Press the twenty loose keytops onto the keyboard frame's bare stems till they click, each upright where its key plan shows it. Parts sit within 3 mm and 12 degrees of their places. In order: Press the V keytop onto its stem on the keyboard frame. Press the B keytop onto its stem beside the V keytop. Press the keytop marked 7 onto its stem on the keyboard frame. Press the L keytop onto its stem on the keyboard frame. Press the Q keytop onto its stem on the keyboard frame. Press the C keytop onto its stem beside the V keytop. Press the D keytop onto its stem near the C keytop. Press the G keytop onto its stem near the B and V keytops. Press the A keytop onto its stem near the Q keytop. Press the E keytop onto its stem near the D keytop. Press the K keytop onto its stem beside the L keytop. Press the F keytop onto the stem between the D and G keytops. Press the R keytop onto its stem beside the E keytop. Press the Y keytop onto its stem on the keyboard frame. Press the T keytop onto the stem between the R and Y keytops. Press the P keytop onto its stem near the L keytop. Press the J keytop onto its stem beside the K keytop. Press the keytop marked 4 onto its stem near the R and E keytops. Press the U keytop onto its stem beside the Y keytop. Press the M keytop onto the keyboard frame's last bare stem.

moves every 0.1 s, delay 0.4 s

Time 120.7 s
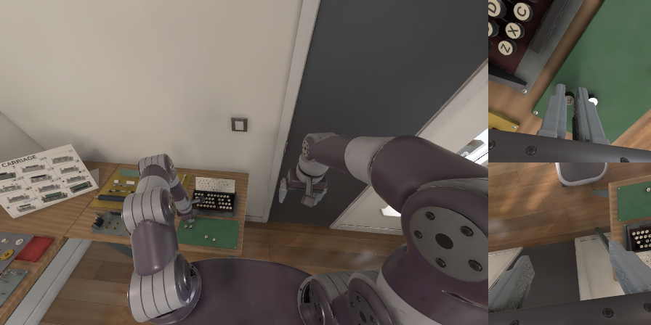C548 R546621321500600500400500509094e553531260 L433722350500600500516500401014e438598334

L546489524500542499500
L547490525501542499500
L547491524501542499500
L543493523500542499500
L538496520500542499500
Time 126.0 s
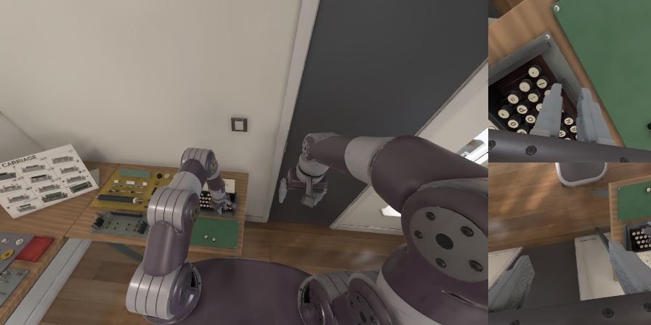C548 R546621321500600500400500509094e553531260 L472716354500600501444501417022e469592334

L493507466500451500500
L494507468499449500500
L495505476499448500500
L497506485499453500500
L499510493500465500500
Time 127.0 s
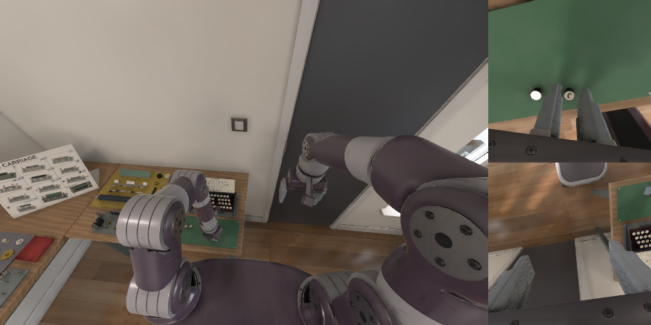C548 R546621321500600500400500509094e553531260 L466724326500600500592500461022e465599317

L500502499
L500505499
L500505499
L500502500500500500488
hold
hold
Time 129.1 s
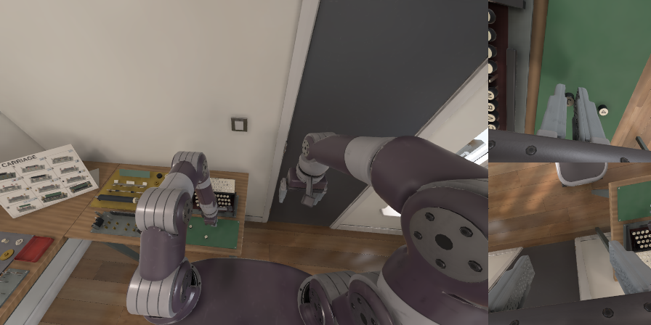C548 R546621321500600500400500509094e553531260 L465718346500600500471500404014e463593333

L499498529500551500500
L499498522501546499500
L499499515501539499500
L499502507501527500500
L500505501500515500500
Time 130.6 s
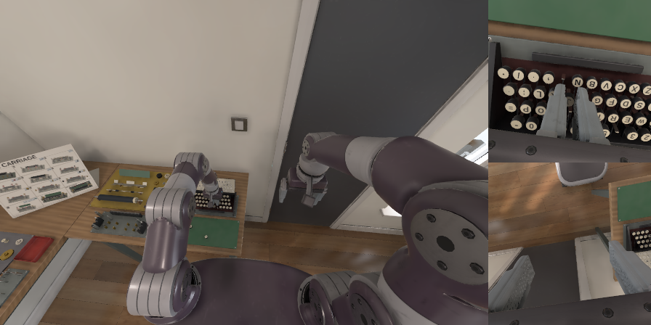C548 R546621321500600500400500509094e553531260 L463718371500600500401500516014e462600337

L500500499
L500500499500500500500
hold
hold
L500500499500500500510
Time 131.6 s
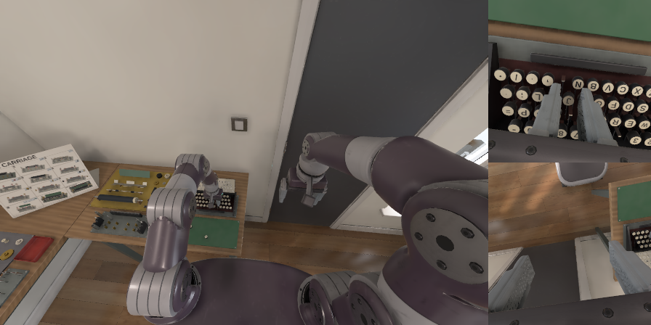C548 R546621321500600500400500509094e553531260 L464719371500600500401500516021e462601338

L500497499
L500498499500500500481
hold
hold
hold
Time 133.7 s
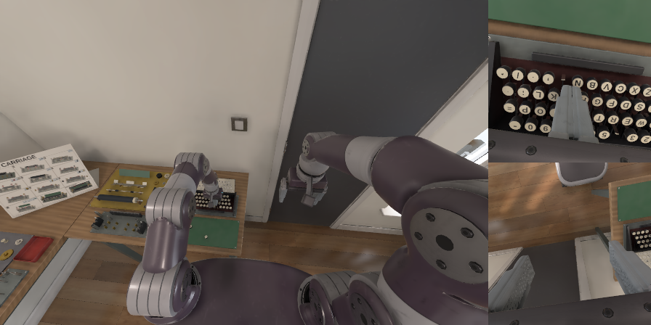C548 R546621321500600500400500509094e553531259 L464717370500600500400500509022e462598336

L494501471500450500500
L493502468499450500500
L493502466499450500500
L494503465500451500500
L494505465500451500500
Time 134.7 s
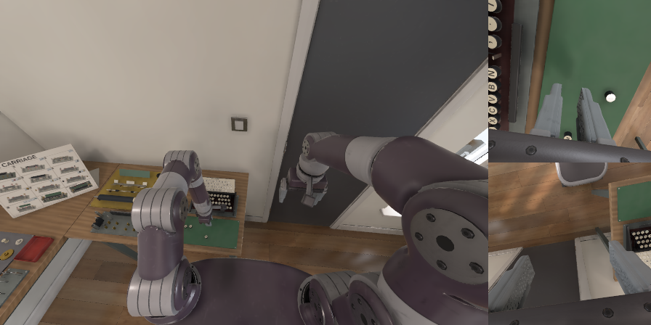C548 R546621321500600500400500509094e553531260 L457719340500600500513500401022e457593330

L498504487499453500500
L499506493500462500500
L500509497500473500500
L501506498500486500500
hold
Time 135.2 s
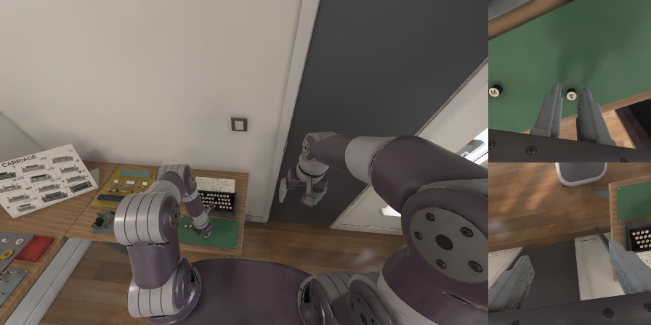C548 R546621321500600500400500509094e553531260 L455722329500600500588500452022e455596320

hold
L500499500
L500500500
L500503499500500500500
L500506499
L500505499
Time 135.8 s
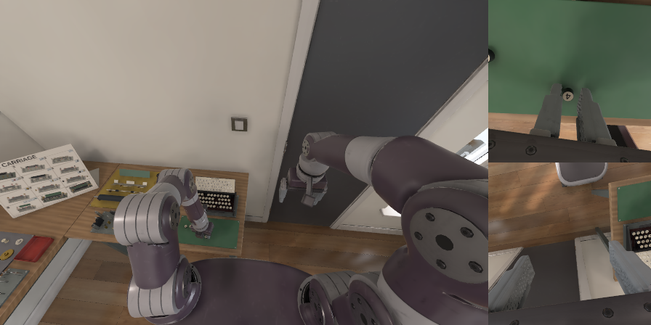C548 R546621321500600500400500509094e553531260 L455724329500600500597500476022e455598319

L500501499500500500488
hold
hold
L500500500
L500498500500502500496
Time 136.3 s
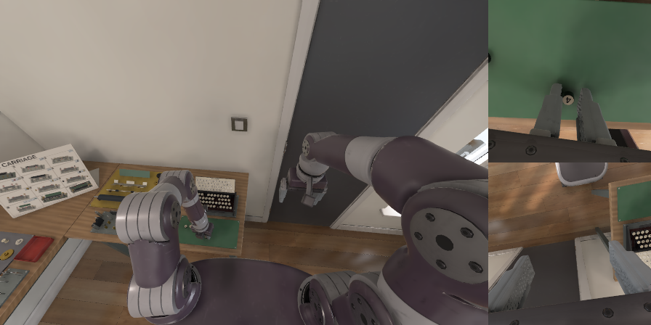C548 R546621321500600500400500509094e553531260 L455726329500600500597500476014e455600319

L500491499500511500505
L500484500500522500500
L499486506500536500500
L498492513500548500500
L496493523500554500500
L495491532500554500500
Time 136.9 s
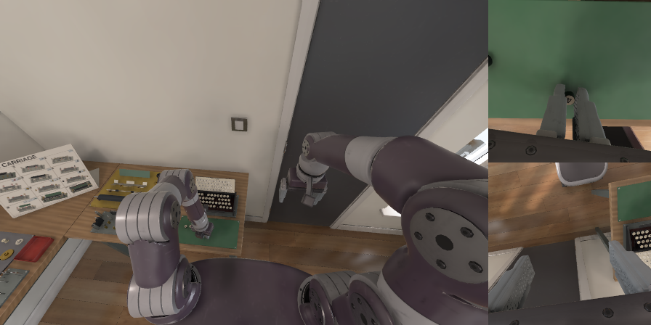C548 R546621321500600500400500509094e553531260 L455724329500600500594500465014e455597320

L495491535500550500500
L494490538501547500500
L493489542501548500500
L493489546501552500500
L493489548501554500500
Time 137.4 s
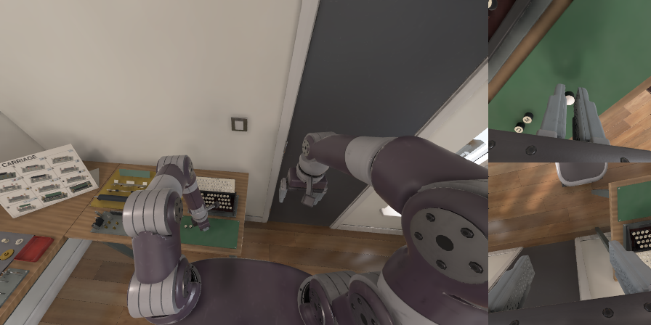C548 R546621321500600501400500509094e553531260 L453719340500600499527499404014e453592333

L493491548501555500500
L493493543501555500500
L494494538501556500500
L496495530501552500500
L498496520501545500500
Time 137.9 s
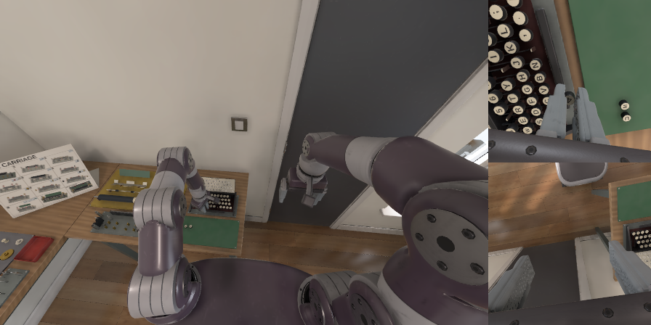C548 R546621321500600501400500509094e553531260 L449714365500600500434500425014e452594337

L499499511500534500500
L500505503500521500500
L500505500501510500500
L500502499
hold
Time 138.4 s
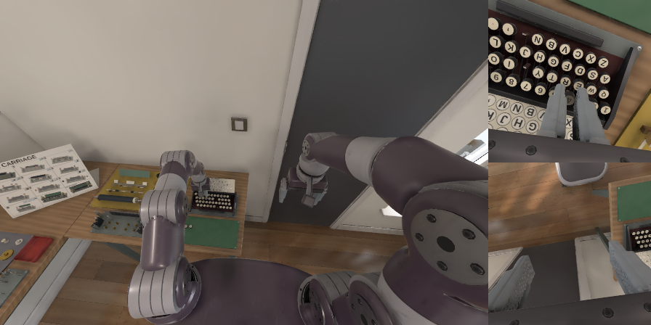C548 R546621321500600500400500509094e553531259 L447711382500600500400500510014e451600339

L500499499500500500500
hold
hold
L501500499
L501502499
L500503499
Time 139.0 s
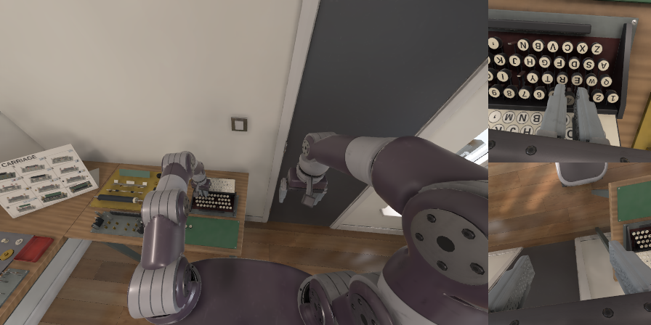C548 R546621321500600500400500509094e553531260 L447713383500600500403500524014e451602339

L500504499
hold
hold
L500500499500500500510
L500500499500500500505
hold
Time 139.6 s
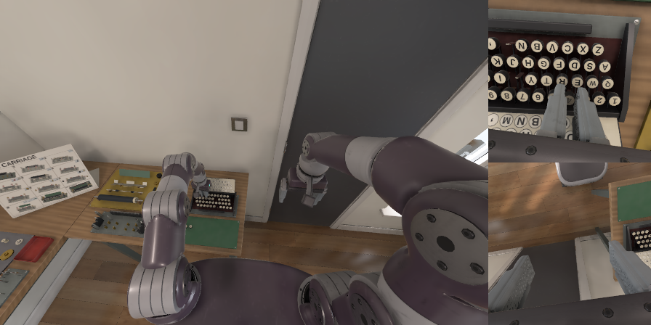C548 R546621321500600500400500509094e553531260 L447715383500600500403500523014e451604340

L500498499
L500495499500500500481
L501494500
L498497500
L499501499
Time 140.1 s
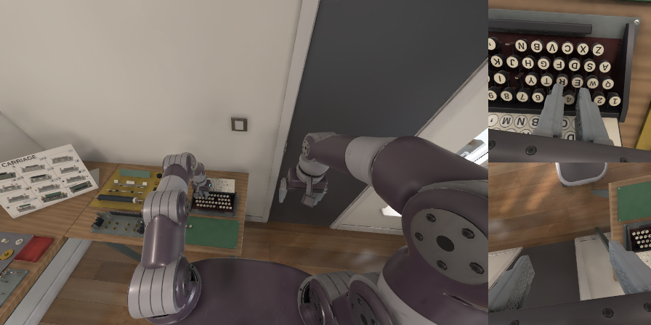C548 R546621321500600500400500509094e553531260 L447715383500600500403500523019e451604340

L500505499
L501509499
L501512499
L501514498
hold
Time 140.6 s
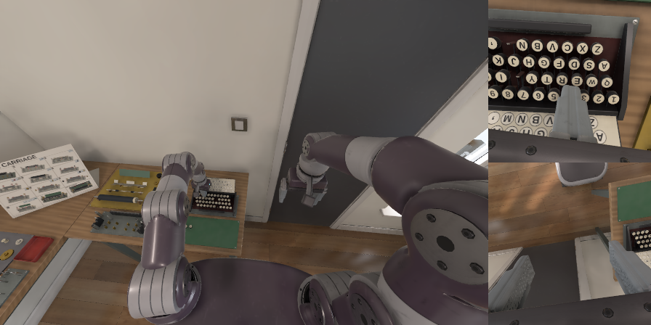C548 R546621321500600500400500509094e553531260 L447715383500600500403500523000e451604340

hold
L501500499
L500489497499499500522
L496488490500490500500
L491493479500479500500
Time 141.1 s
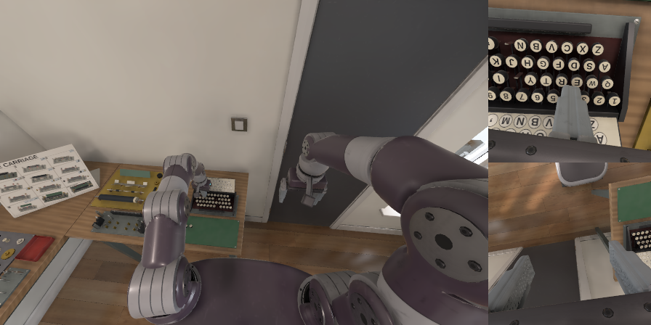C547 R546621321500600501400500509094e552531262 L446715384500600501403500523000e451605341

L485500465500467500500
L480504457500458500500
L478508451500455500500
L477511449499455500500
L477513450499455500500
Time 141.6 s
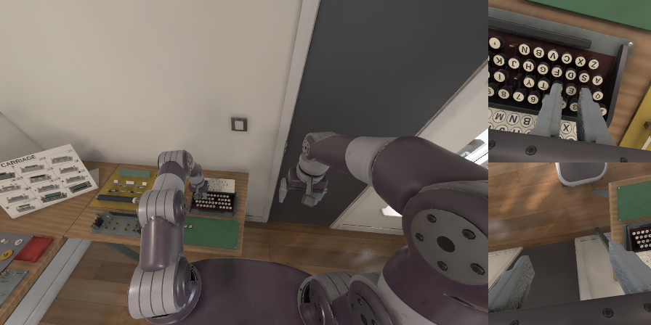C548 R546621321500600500400500509094e553531259 L443713374500600500400500493022e448597337

Re500501500 L479513454500455500500e475503493
L484510463500455500500
L489508474499456500500
L495509487499465501500
L500510495500476501500
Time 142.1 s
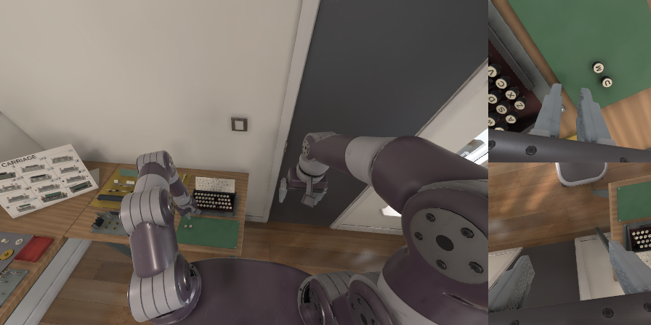C548 R546621321500600500400500509094e553531260 L430719348500600501442501419022e435595332

L501506498500487500500
L501501499500496500500
hold
hold
L500503499
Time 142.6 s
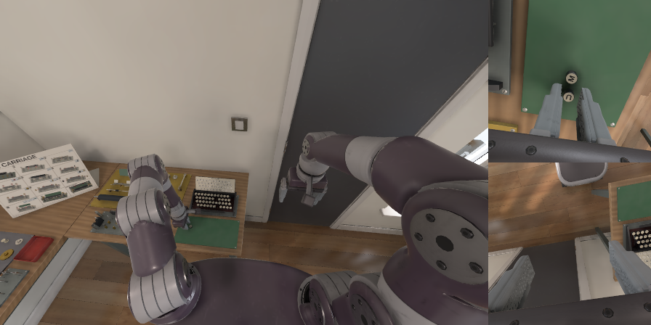C548 R546621321500600500400500509094e553531260 L427724341500600500495500400022e431598331

L500506500
L501505499
L501502499500500500488
hold
hold
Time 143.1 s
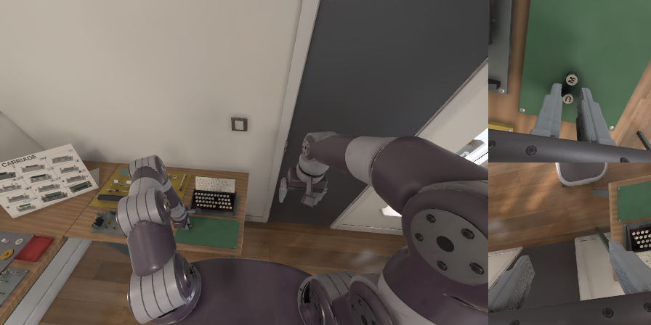C548 R546621321500600500400500509094e553531260 L427726341500600500496500400022e430600332

hold
L500497500501501500496
L500490500500507500505
L502483500500515500500
L509485506500525500500
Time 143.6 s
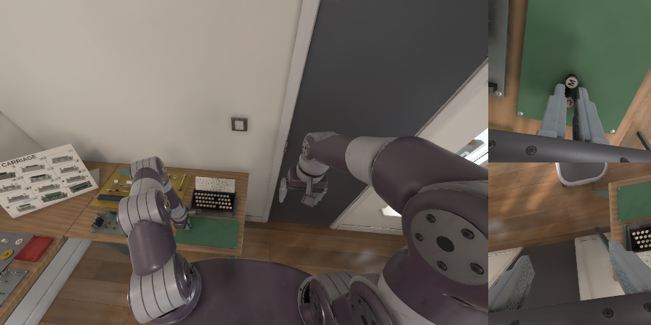C548 R546621321500600500400500509094e553531260 L427726341500600500496500400014e430600332

L518490515500533500500
L528490526500536500500
L536487534500537500500
L542487540500538500500
L545488542500537499500
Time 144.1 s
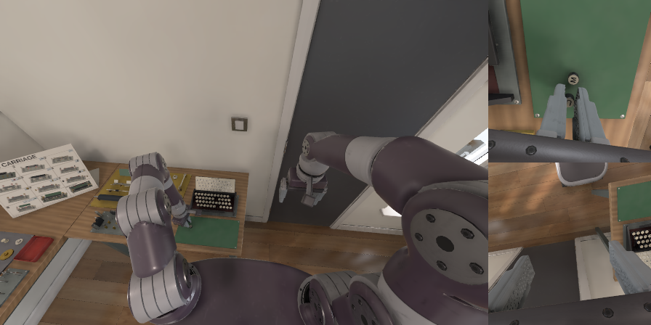C548 R546621321500600500400500509094e553531260 L431720345500600500460500408014e435595333

L543490540500537499500
L539493536501537499500
L532495529501534499500
L522498520500528499500
L511502510500519499500
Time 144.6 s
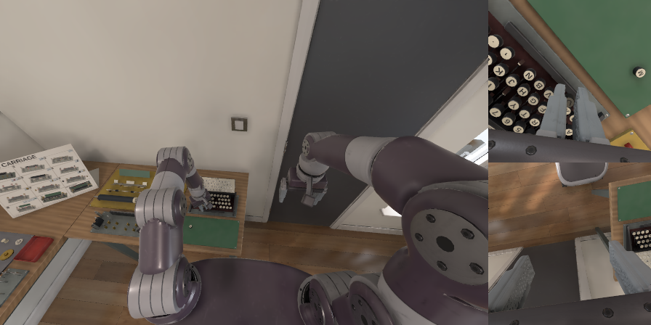C548 R546621321500600500400500509094e553531260 L453714366499600499409499458014e454594338

L503506502501510499500
L500504500501504500500
hold
hold
L500501499
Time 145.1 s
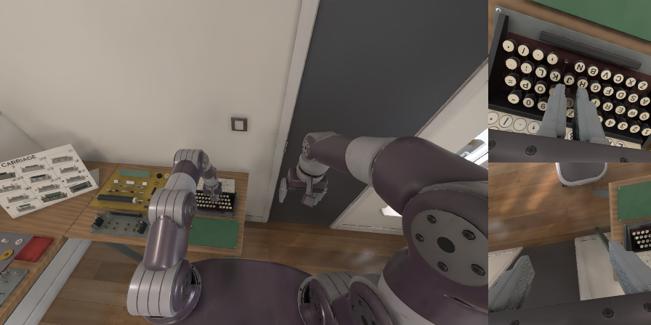C548 R546621321500600500400500509094e553531259 L463715375500600500400500502014e461598339

L500504499
L500504499
L500503499
hold
hold
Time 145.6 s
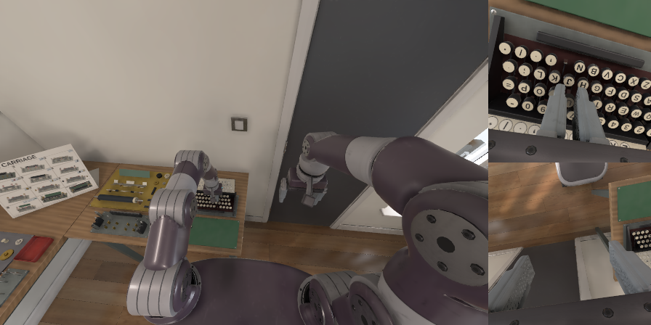C548 R546621321500600500400500509094e553531260 L463716376500600500400500503014e461600340

hold
L500500499500500500510
L500500499500500500505
hold
hold
L500498499
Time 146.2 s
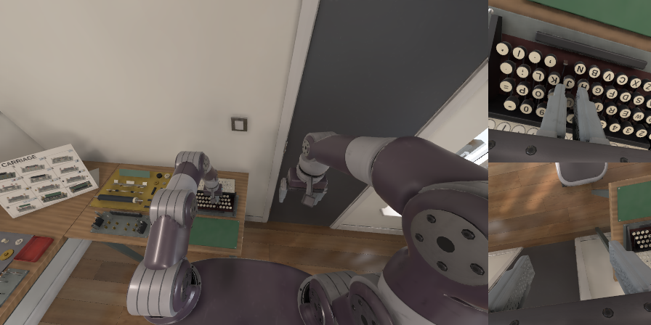C548 R546621321500600500400500509094e553531260 L463717376500600500400500503014e462601340

L500495499
L500494499500500500481
hold
hold
hold
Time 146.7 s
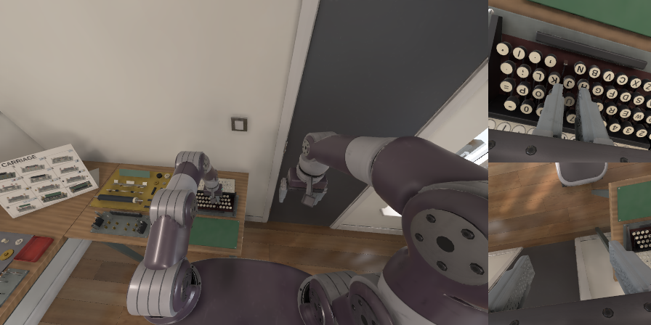C548 R546621321500600500400500509094e553531260 L463717376500600500400500503019e462600339

L500501499
L500505499
L500509499
L500511499
L500514499
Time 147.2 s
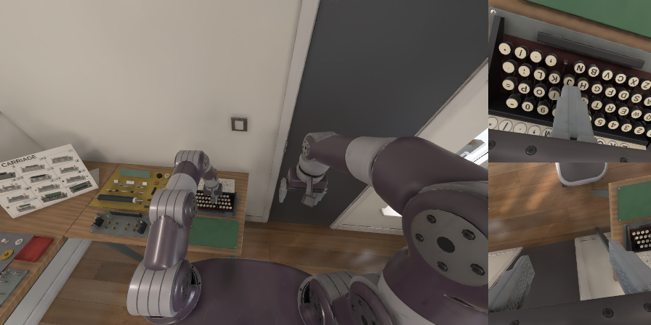C548 R546621321500600500400500509094e553531260 L463716375500600500400500503000e462600339

hold
hold
hold
L499500499
L498489498499500499522
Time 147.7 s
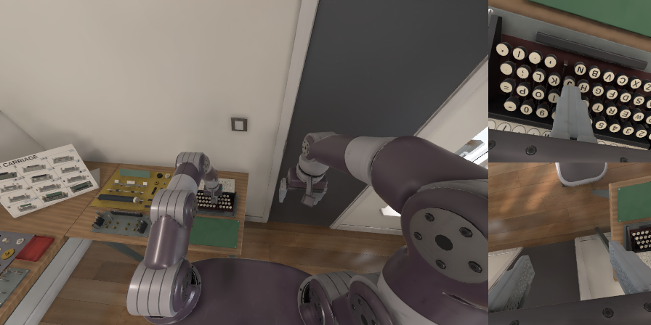C547 R546621321500600501400500509094e552531262 L463717377500600501400499503000e461602342

L493487492500501499500
L486493481500503500500
L477499470500505500500
L468502463500505500500
L463506458500506500500
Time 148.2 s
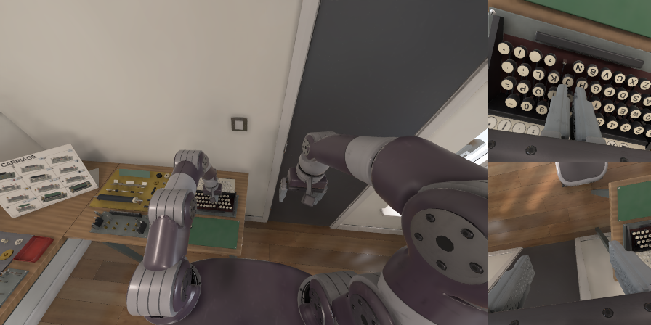C548 R546621321500600500400500509094e553531259 L462714374500600500400500504022e460597338

L461508455500506501500
L463510456499506501500
L467511460499506500500
L474509468500506500500
L482507477500505500500
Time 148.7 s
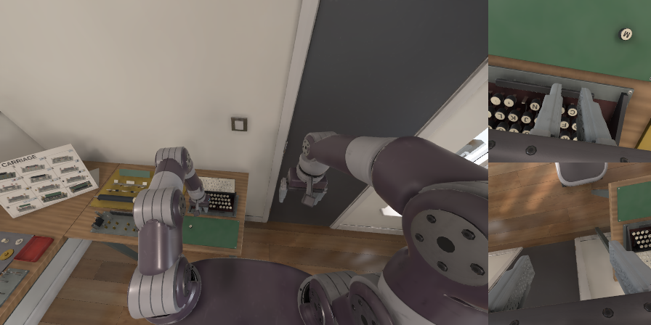C548 R546621321500600500400500509094e553531260 L444717354500600501401500514022e447593335

L491509487500504500500
L498510496500503500500e497511496
Re500499500 L500506499500502500500
hold
hold
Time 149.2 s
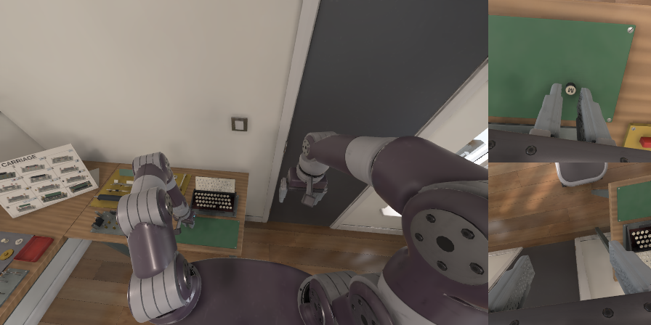C548 R546620321500600500400500509094e553531260 L432722340500600500403500524022e435596332

hold
L501503499
L501506499
L501504500
L500501500500500500488
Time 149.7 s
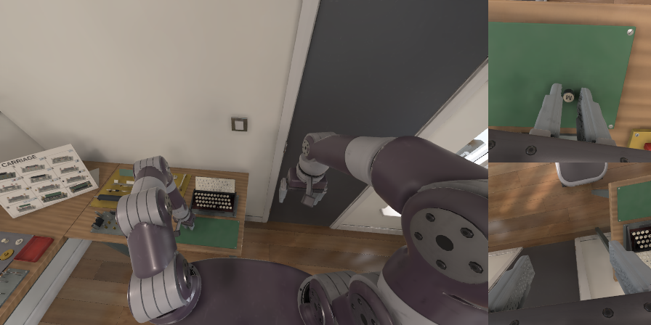C548 R546621321500600500400500509094e553531260 L432724340500600500403500526022e435598331

L500500499
hold
hold
L501498499501500500496
L501491499501499500505
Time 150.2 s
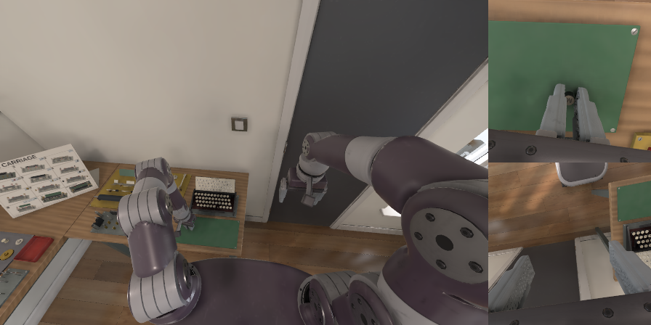C548 R546621321500600500400500509094e553531260 L432726340500600500403500526014e434600331

L502483500500498500500
L511485508500497500500
L523490518500496500500
L537491528500495500500
L547490536500495500500
L551492539500496500500
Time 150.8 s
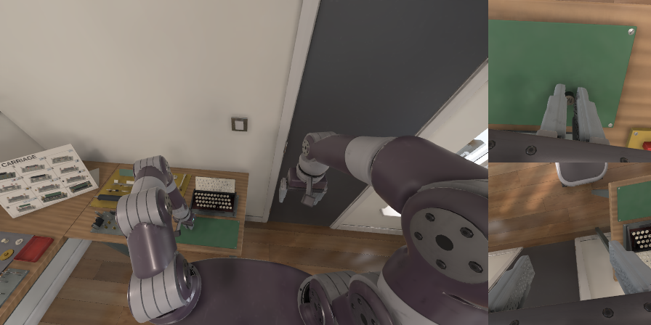C548 R546621321500600500400500509094e553531260 L433722340500600500403500524014e437596331

L550495538500496499500
L541498530500496499500
L529500521501496499500
L516503512501497499500
L505505504
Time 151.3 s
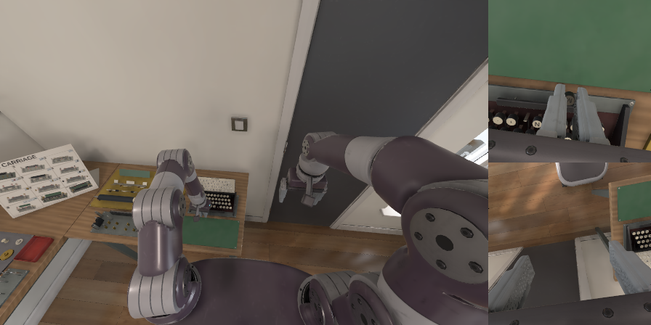C548 R546621321500600500400500509094e553531260 L455718358499600500401499515014e458595336

L500504499
L499501499
hold
hold
L500501499
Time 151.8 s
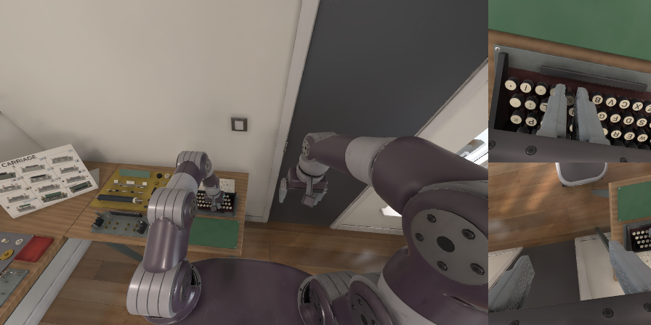C548 R546621321500600500400500509094e553531260 L466719366500600500401500510014e464599338

L500504499
L500504499
L500503499
hold
L500500499
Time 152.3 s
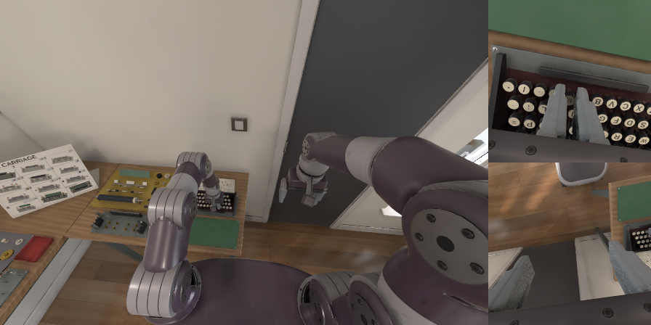C548 R546621321500600500400500509094e553531260 L466721366500600500401500510014e463600338

hold
hold
L500500499500500500510
L500500499500500500505
hold
hold
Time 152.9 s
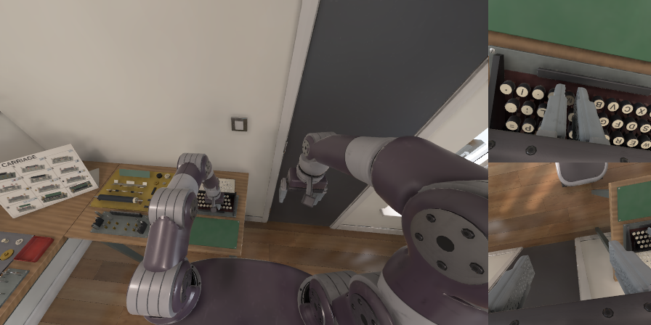C548 R546621321500600500400500509094e553531260 L466722366500600500401500510014e463601338

L500498500
L500495500
L500494499500500500481
hold
hold
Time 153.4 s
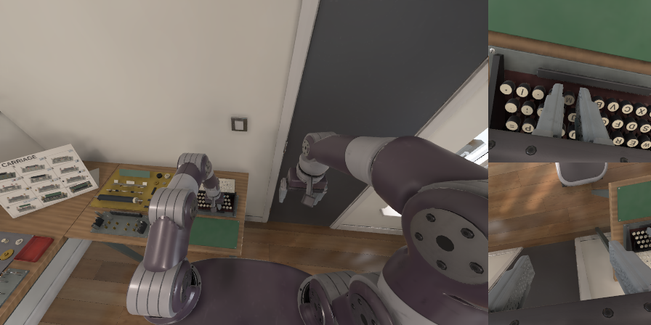C548 R546621321500600500400500509094e553531260 L466721366500600500401500510019e464601338

hold
L500501500
L500505500
L500509499
L500511499
L500513499
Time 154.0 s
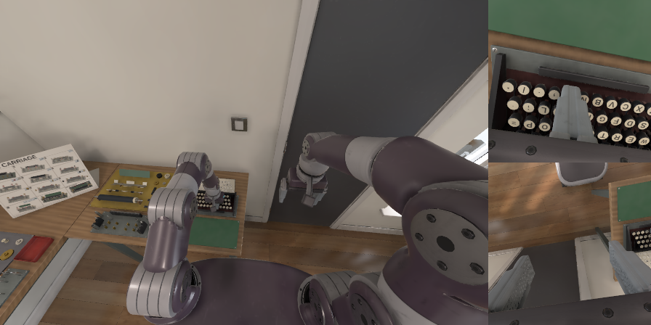C548 R546621321500600500400500509094e553531260 L466720366500600500401500510000e464600338

L500514499
hold
hold
L500500499
L499487499499500499540
